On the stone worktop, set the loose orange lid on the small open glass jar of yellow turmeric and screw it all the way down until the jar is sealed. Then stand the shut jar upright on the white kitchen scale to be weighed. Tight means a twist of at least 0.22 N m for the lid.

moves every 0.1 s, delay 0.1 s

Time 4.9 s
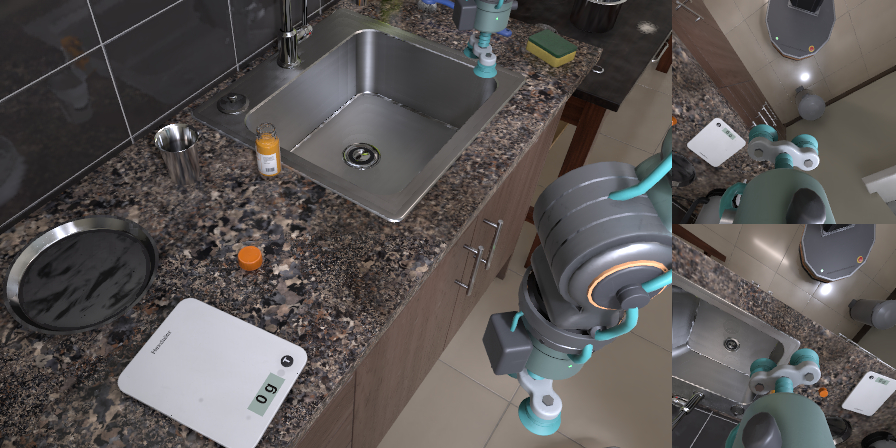C549 R557628439501600500515500401040e593533382 L544617306500600500516500401040e602541261

hold
R500502500 L500502500
R500507500e500507500 L500507500e500507500
R500514500e501514500 L500514500e501514500
R500519500e500520500 L500520500e500520500
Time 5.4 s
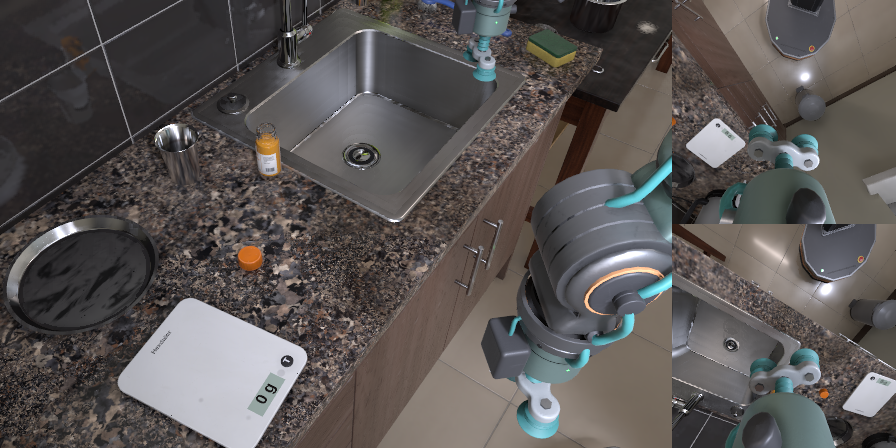C549 R557630439501600500515500401040e593535383 L544619306500600500516500401040e602542261

R500524500e498522500 L500524500e498522499
R500526500e498522501 L500525500e498522499
R500523499e499521500 L500522500e499521499
R500520499e500520499 L500520500e500520500
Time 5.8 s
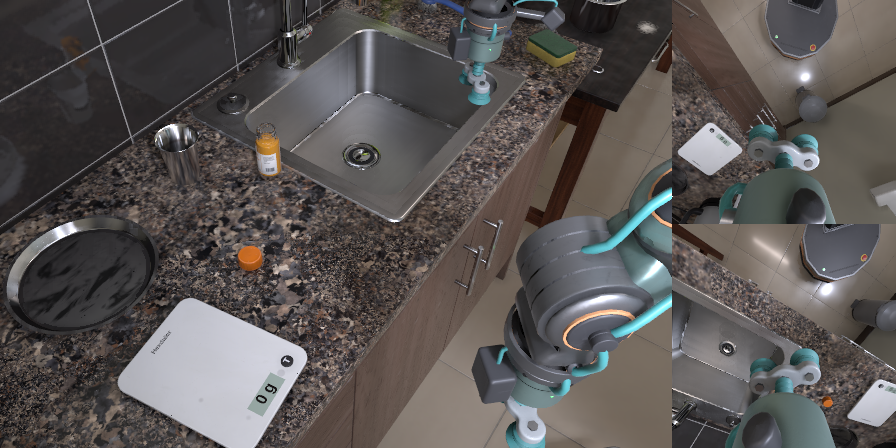C549 R557641439501600500515500401040e592544383 L544629306500600500516500401040e601551261

R501519500e500520500 L501520499e500520500
R501519500e500520500 L501520499e500520500
R500519500e501520500 L500519500e500520500
R500520500e500520500 L500520500e500520500
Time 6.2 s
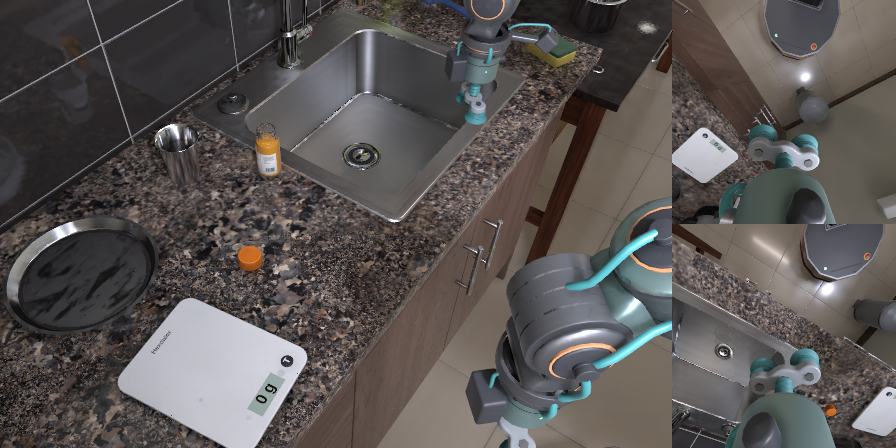C549 R557650439501600500515500401040e592553383 L544638306500600500516500401040e601560261

R500519500e501520500 L500519500e501519500
R500519500e500520500 L500519500e500520500
R500519500e500520500 L500519500e500520500
R500517500e502519499 L500517500e501519501
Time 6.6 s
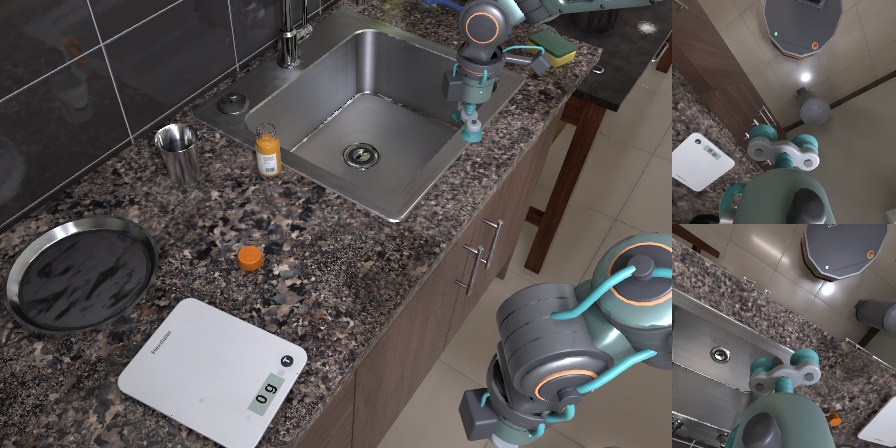C549 R557658439501600500515500401040e592562383 L544647306500600500516500401040e601569261

R500511500e504516498 L500511500e503516501
Le502508501
L501501500
hold
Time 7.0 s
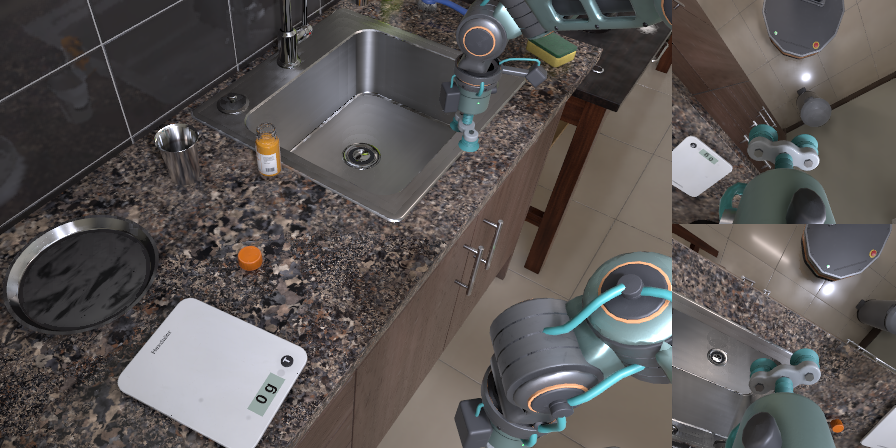C549 R557662439501600500515500401040e593568382 L544651306500600500516500401040e602575261

hold
hold
R492502504500500504500
R482502510501499507500
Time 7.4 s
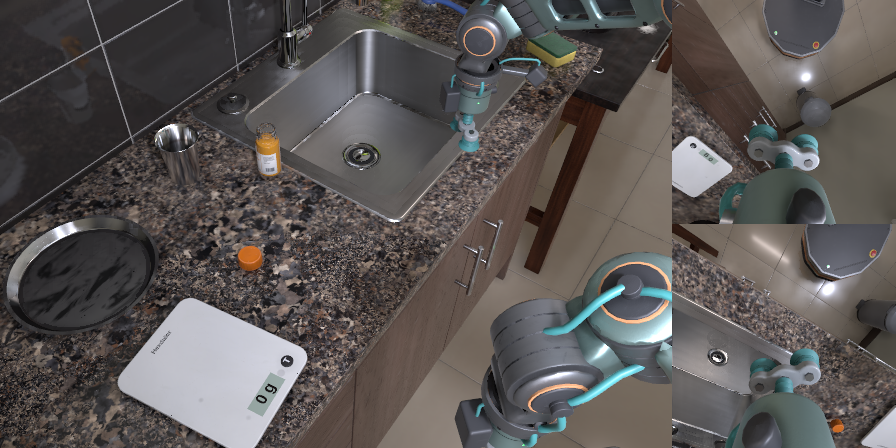C549 R557662439500600500515500401040e593568382 L544651306500600500516500401040e602575261

R473502516501499510500
R466503521501499512500
R460504524501499512500
R457504525501499512500
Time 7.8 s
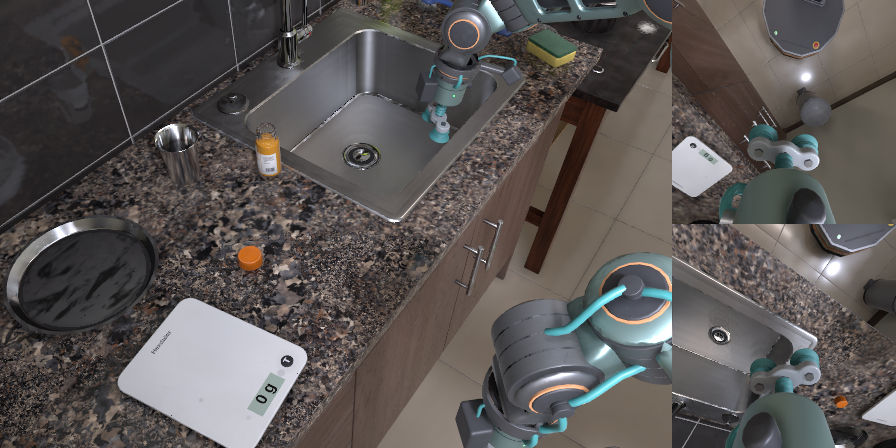C549 R544663447485599501516504401040e592569391 L544651306500600500516500401040e602575261

R456504525500499513500
R456503526500499513500
R456504525501499513500
R456506524501499513500
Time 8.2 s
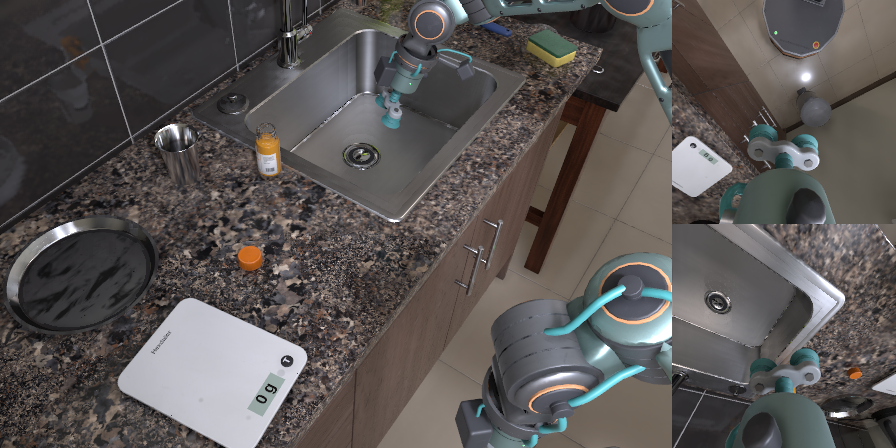C549 R525665458468595501517507402040e587576405 L544651307500600500516500401040e602575261

R455508523500499513500
R454510522500499513500
R455512520500499513500
R455515517500499514500
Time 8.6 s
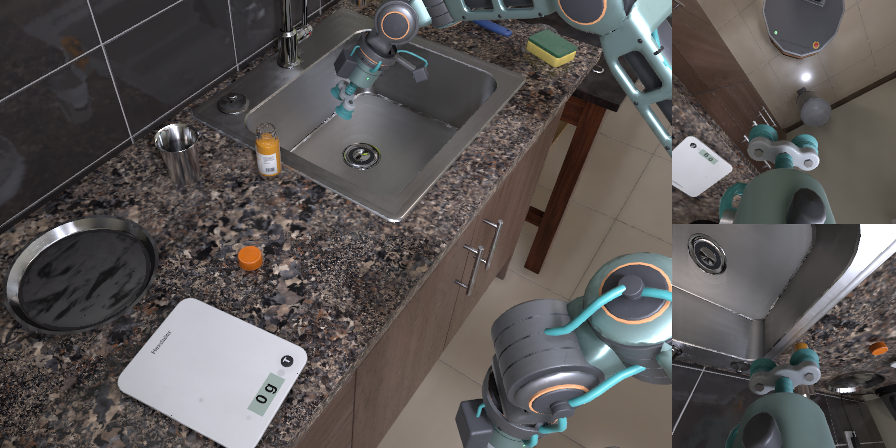C549 R505669468451587501517510402040e582587419 L544651307500600500516500401040e602575261

R456518513500499514500
R460520510500499513500
R467519506500499513500
R474517503500499513500
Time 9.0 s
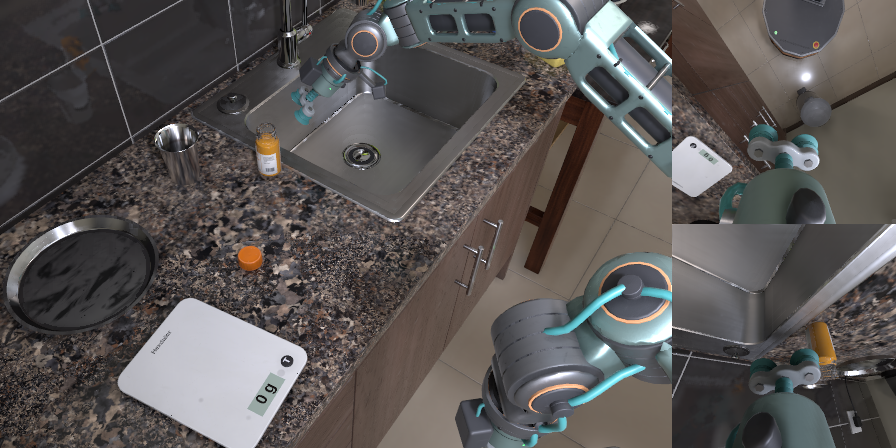C549 R487677474436577500516513402040e576603429 L544651307500600500516500401040e602575261

R482512501500499512500
R490508499499499510500
R496504499
R499501499500500502500
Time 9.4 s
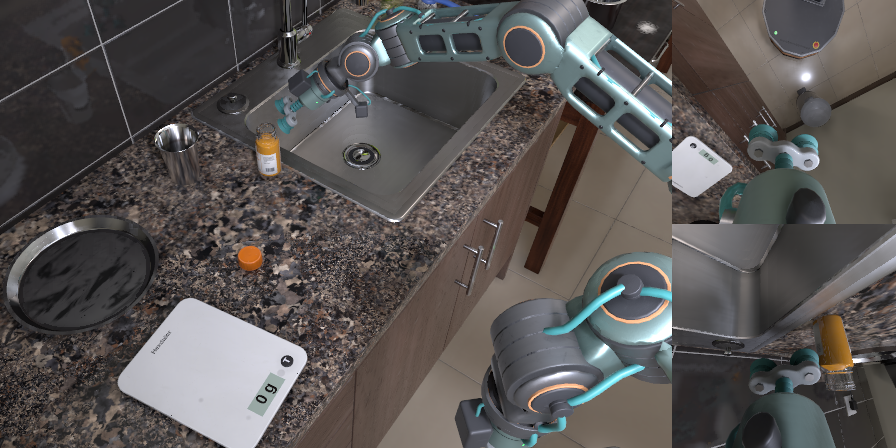C549 R481682475425567498515515402040e574612434 L544651307500600500516500401040e602575261

hold
hold
R493506500500499500500
R486513500500498500500
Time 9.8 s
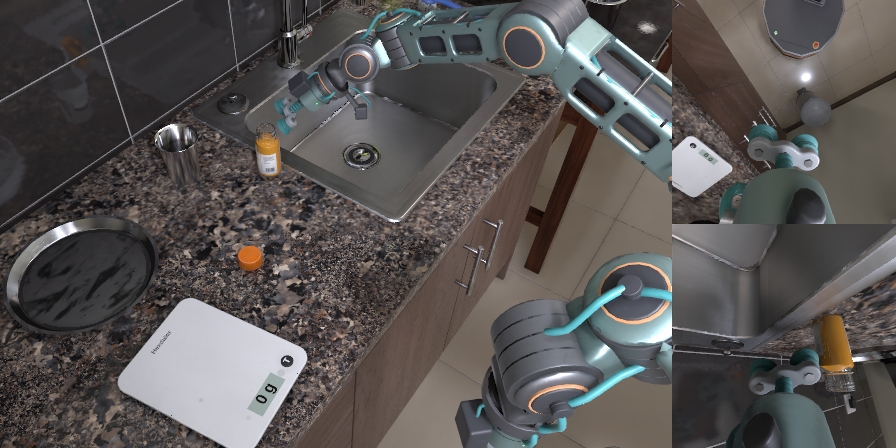C549 R480682475425566498515515402040e574612434 L544651306500600500516500401040e602575261

R482518499
R481518499
R484516499
R487512498
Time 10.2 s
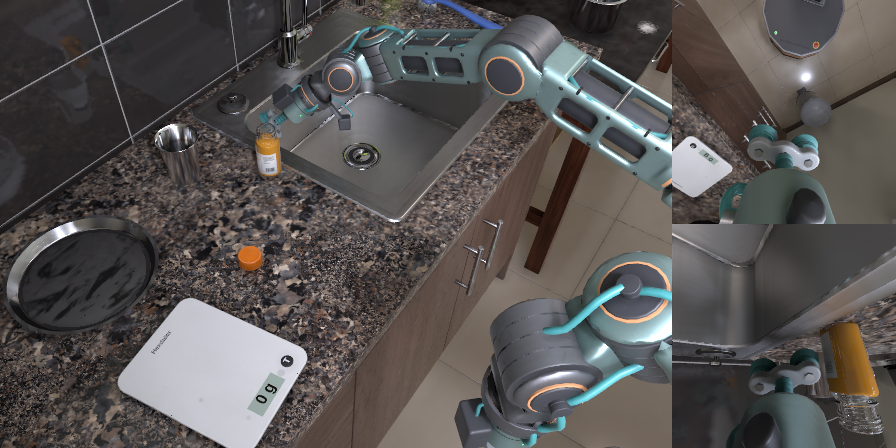C549 R472690475425566497517515403040e570624435 L544651307500600500516500401040e602575261

R492508497
R497504496
R500501494
R502500492
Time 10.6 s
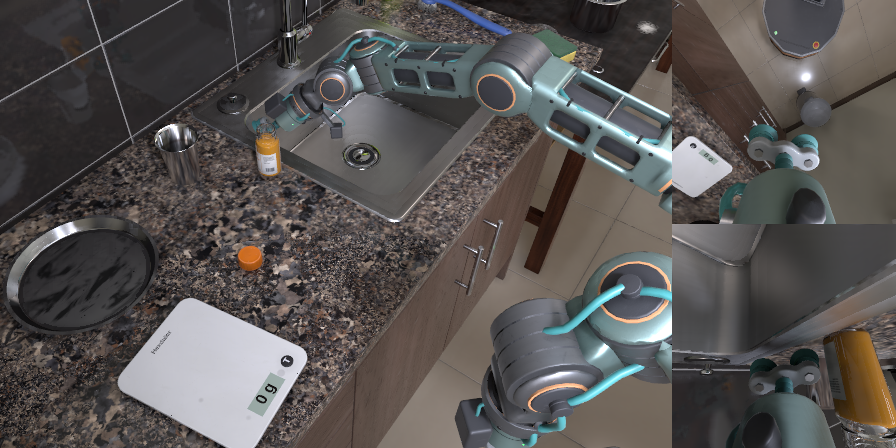C549 R469693473425566497517515403040e568631435 L544651307500600500516500401040e602575261

R502499491500498500500
R501499490500496500500
R501500487500495500500
R502500485500495500500
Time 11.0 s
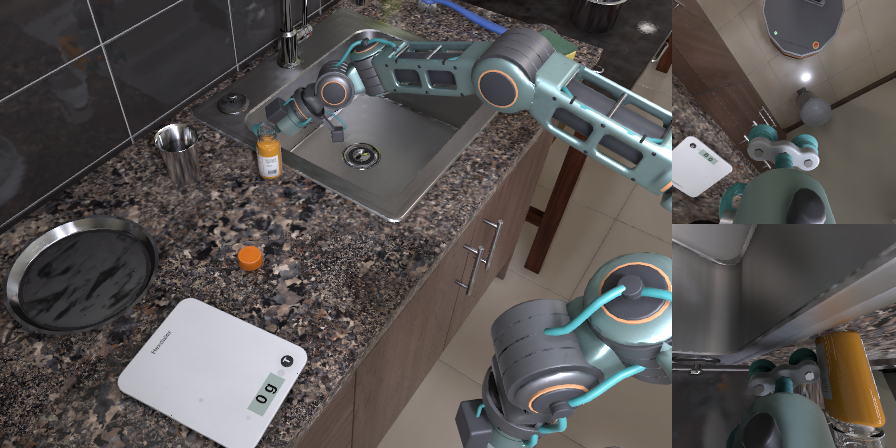C549 R470693469425566494521515403040e568628433 L544651307500600500516500401040e602575261

R503499484500494500500
R504499483500493500500
R504500483500493500500
R503500483500494500500
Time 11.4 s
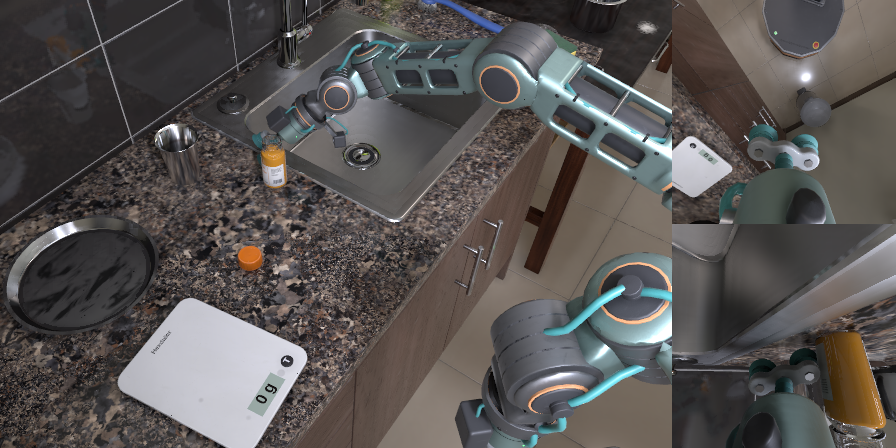C549 R471693462426566488529516406040e567625432 L544651306500600500516500401040e602575261

R503500486500495500500
R503499489500496500500
R502499494
R501500498500499500500
